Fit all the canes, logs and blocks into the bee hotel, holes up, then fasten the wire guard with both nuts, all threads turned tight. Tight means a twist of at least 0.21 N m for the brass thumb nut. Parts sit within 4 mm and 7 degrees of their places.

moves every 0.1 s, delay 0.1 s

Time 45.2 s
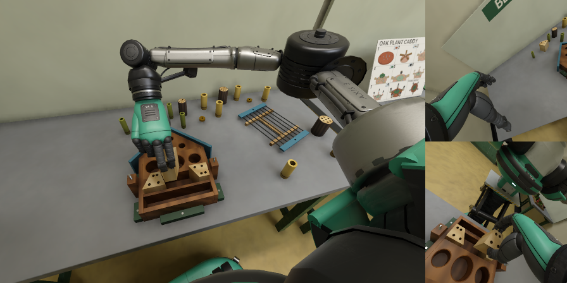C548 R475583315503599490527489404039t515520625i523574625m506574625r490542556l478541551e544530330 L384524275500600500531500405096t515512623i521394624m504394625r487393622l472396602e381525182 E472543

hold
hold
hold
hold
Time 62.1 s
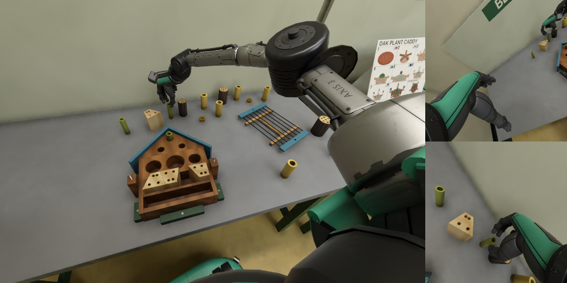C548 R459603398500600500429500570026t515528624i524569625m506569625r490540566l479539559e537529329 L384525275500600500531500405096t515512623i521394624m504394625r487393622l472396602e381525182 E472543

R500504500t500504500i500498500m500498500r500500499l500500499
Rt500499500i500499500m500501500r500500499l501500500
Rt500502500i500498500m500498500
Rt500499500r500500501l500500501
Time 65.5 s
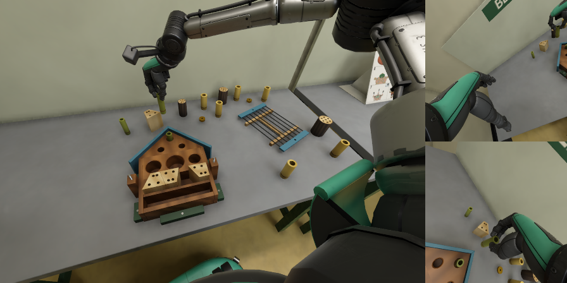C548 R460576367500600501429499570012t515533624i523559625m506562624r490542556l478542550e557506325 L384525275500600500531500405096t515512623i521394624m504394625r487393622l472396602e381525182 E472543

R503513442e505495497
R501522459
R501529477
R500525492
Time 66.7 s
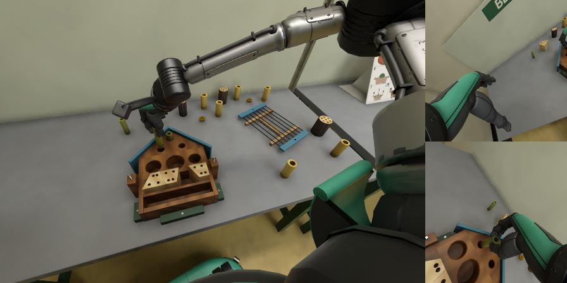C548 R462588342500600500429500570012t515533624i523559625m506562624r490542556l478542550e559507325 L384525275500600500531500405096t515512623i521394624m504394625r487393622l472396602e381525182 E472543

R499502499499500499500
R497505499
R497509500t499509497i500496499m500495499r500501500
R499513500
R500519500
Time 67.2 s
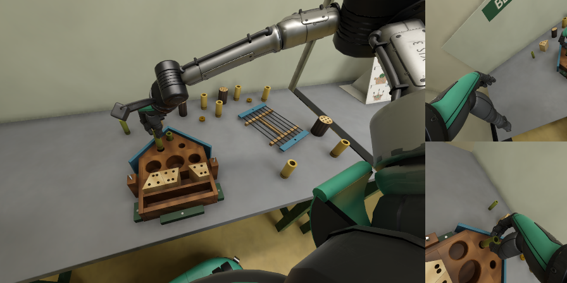C548 R461590342501600499429501570012t515533624i524559625m506562625r490542556l478542550e557508326 L384525275500600500531500405096t515512623i521394624m504394625r487393622l472396602e381525182 E472543

R501524500
R501524500e497520506
R500522500
R500516500
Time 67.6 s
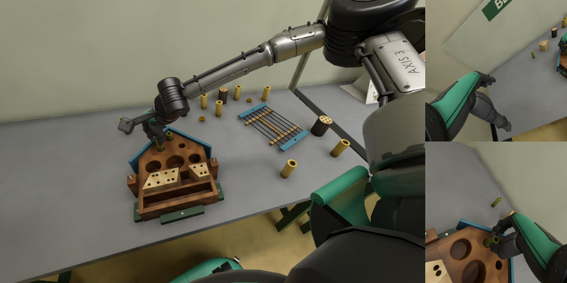C548 R461599342501600499429502570012t514534623i524559625m506563625r490543556l478542550e556514328 L384524275500600500531500405096t515512623i521394624m504394625r487393622l472396602e381525182 E472543

R500509500
Rt501509497m500494497
R500501500
hold
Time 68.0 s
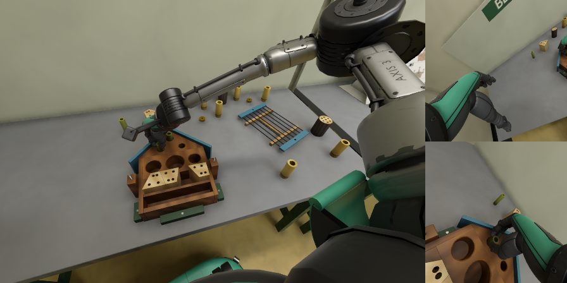C548 R461604342501600499429501570012t515533623i524559625m506562625r490543556l478542550e555517329 L384525275500600500531500405096t515512623i521394624m504394625r487393622l472396602e381525182 E472543

hold
Rt501507498i499498499m499496498
Rt500502500i500499500m500499500
Rt500499500i500501500m500501500
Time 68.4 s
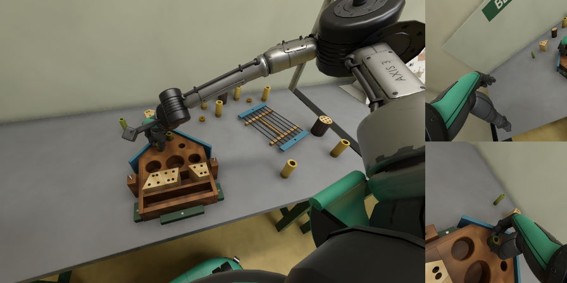C548 R461604342501600499429501570012t515533623i524559625m506562625r490543556l478542550e555517329 L384525275500600500531500405096t515512623i521394624m504394625r487393622l472396602e381525182 E472543

Rt500499500i500501500
Rt500498500i500502500m500502500
Rt500498500i500503500m500503500
Rt500498500
Ri500504500m500501500r500499502l500499501
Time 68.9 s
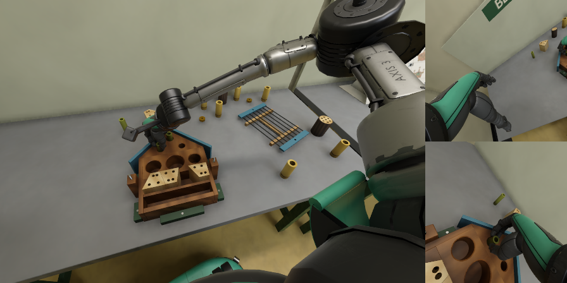C548 R461604342501600499429501570017t515531624i524561625m506565625r490543556l478542550e555517329 L384525275500600500531500405096t515512623i521394624m504394625r487393622l472396602e381525182 E472543

R501498500t500498500i500504500r500500504l500499503
R500491500r500499503l501498506
R499482500t500496500i500504500m500503500r500498506l500499504
R491469505t500494500i500505500m500505500r500498505
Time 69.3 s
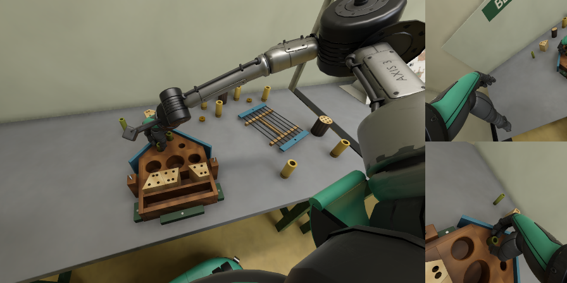C548 R461603342501600499429501570022t515529624i524566625m506566625r490542559l478540554e555517328 L384525275500600500531500405096t515512623i521394624m504394625r487393622l472396602e381525182 E472543

R482462513r500499505l500500502
R466468525t500497501r500500502e473486498
R454483535r500500502e458497500
R447493540l501500502e448510500
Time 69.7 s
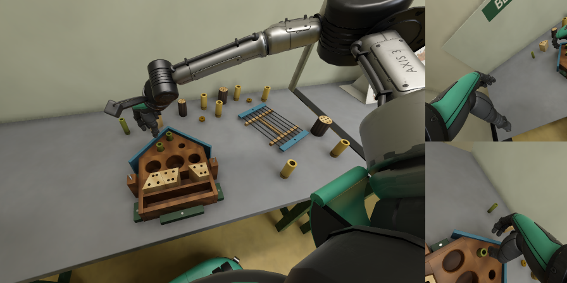C548 R454590347501600499429501570033t515523624i524570625m506571625r490540565l478540557e551512328 L384524275500600500531500405096t515512623i521394624m504394625r487393622l472396602e381525183 E472543

R446499541500500501500e445519498
R448504540e444525494
R450506538l500499501e444527487
R461515530502500501500
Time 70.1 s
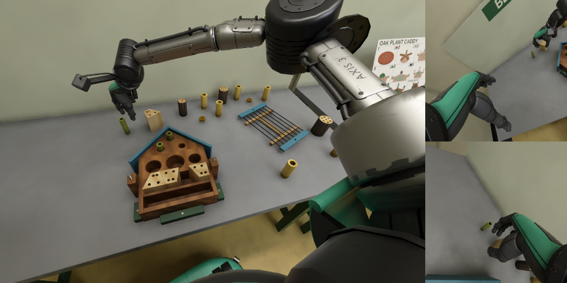C548 R432588363501600498428502570033t515523625i524571625m506571625r490540566l479540559e529517326 L384524275500600500531500405096t515512623i521394624m504394625r487393622l472396602e381525182 E472543

R473521521
R487521511
R495514505501500501500
R500508502
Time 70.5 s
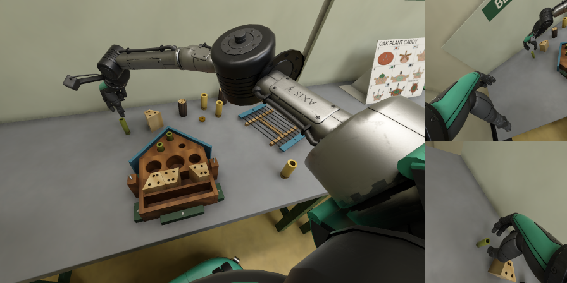C548 R420595373501600499428501569033t515523625i524571625m506571625r490540566l478539560e513529321 L384525275500600500531500405096t515512623i521394624m504394625r487393622l472396602e381525182 E472543

R501505501
hold
hold
hold
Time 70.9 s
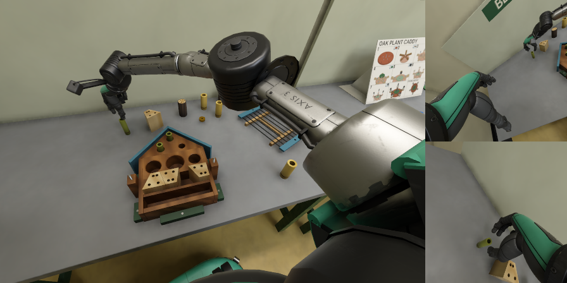C548 R420598373500600500428500569033t515523625i524571625m506571625r490540566l478539560e512531321 L384525275500600500531500405096t515512623i521394624m504394625r487393622l472396602e381525182 E472543

hold
R500505499t500501500i499499501m500499501
R500511498t501506499i499499500m500499500r500500499
R499516498t500504499r499500500
R499516499i500498500m500499500r499500500
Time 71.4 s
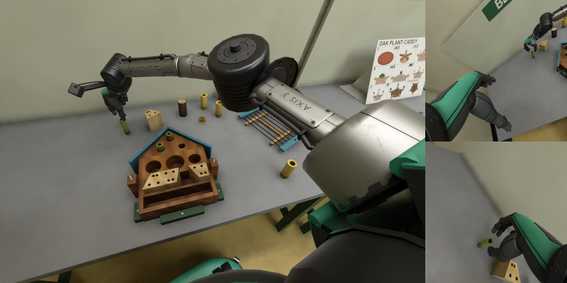C548 R420600373500600500428500570031t515524625i524570626m506570625r490540566l478539560e512532321 L384525275500600500531500405096t515512623i521394624m504394625r487393622l472396602e381525182 E472543

R500512500t500505499i500497499m500497499r500500499l500500499
R501508500t500501500i500496500m500496500r501500500l501500500
Rt500501500i500499500m500499500
R500501500t501504499i500498500m500498500r500500499l501501499
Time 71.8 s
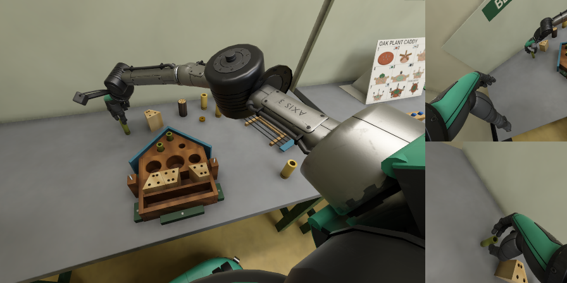C548 R420605373500600500428500569023t515529624i523567625m506567625r490540565l478539559e511535320 L384525275500600500531500405096t515512623i521394624m504394625r487393622l472396602e381525182 E472543

Rt500498500i500501500m500501500r500500501l500500501
Rt500502500i500499500m500498500r499500500l500500499
Rt500498501r500500501l500500501
Rt500502501i500497500m500496500
Rt500502500i500496500m500496500
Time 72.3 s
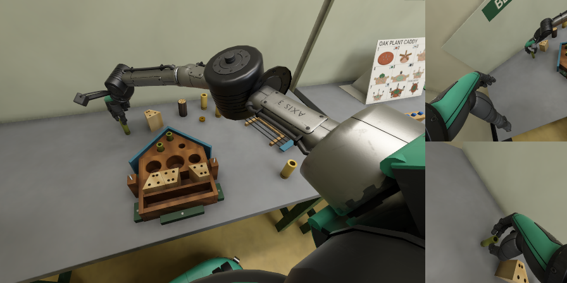C548 R420606373500600500428500569021t515530624i523566625m506566625r490540566l479539559e511535320 L384525275500600500531500405096t515512623i521394624m504394625r487393622l472396602e381525182 E472543

Rt500504500m500496500
Rt500504500i500496500m500496500
Rt500498500i500496500m500501500
Ri500496500m500501500
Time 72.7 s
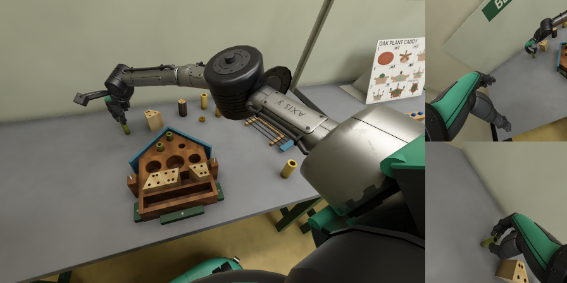C548 R420606373500600500428500569015t515532624i523562625m506562625r490540566l479539560e511535320 L384525275500600500531500405096t515512623i521394624m504394625r487393622l472396602e381525182 E472543

Rt500504499i500500499m500498499
Rt500509498i500499499m500495499r500500498l500500498
Rm500496499r500500497
Ri499497500m500496499l501500497
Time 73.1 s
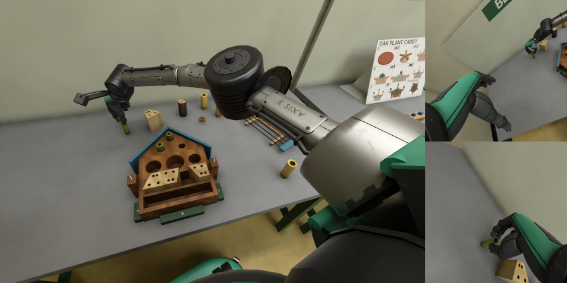C548 R420606373500600500428500569014t515532624i524560625m506562625r490540566l479539559e511535320 L384525275500600500531500405096t515512623i521394624m504394625r487393622l472396602e381525182 E472543

Ri499497499m500495498r500500497
Rt500507498r500500497l501501497
Rr500500497
Rt500508498r500500497l500500498
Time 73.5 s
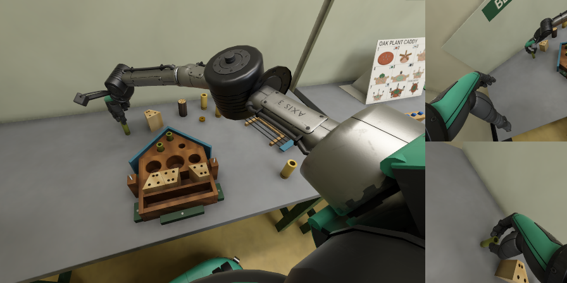C548 R420606373500600500428500569013t515532624i523559624m507562625r490540561l479540555e511535320 L384525275500600500531500405096t515512623i521394624m504394625r487393622l472396602e381525182 E472543

Rr500500497l500500498
Rm499495498l500500498
Rr500501498l500501498
Rt500508498
Rm500494498r499501499l500501499
